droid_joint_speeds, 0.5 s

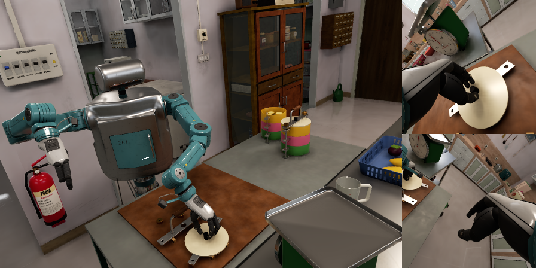R joints 114 30 -80 75 81 -76 27, 638 -141 326, 0 0 -100, 94 34 0, 24, tips 15 20 124, 15 74 126, 6 44 74. L joints 85 19 -82 56 39 -84 91, 682 244 54, 0 0 -100, -62 -78 0, 23, tips 15 -28 124, 24 -65 125, 6 -66 125. Torso joints 257. Base. Camera 1385 171 714, -91 13 -38, 19 98 -11

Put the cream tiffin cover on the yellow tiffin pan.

[0.00, 0.00, 0.00, 0.00, 0.00, 0.00, 0.00, 0.75, 0.000, 0.000, 0.000, 0.000, 0.000, 0.000, 0.000, 0.000, 0.000, -0.02, 0.00, -0.01, 0.00, -0.03, 0.02, 0.03, 0.92, 0.001, -0.008, 0.000, 0.000, 0.016, 0.000, 0.000, 0.018, 0.000, 0.000, 0.000, 0.000, 0.000]
